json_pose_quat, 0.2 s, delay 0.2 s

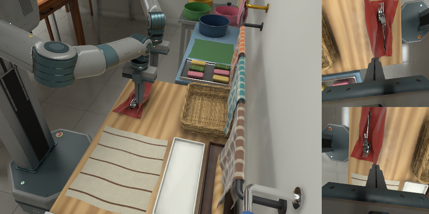R 608 -16 928, -3 0 -100, 100 0 -3, 2. L 608 209 927, -3 0 -100, -100 0 3, 2. Base. Camera 877 -787 1616, -16 73 -67, 97 25 3
{"right": {"position": [0.608, -0.016, 0.928], "rotation": [0.010, -0.709, -0.705, 0.012], "gripper": 0.002}, "left": {"position": [0.608, 0.209, 0.927], "rotation": [0.011, 0.708, -0.706, -0.013], "gripper": 0.002}, "base": [0.000, 0.000, 0.000]}

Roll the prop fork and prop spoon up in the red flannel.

{"right": {"gripper": 0.000}, "left": {"position": [0.608, 0.210, 0.926], "gripper": 0.000}}
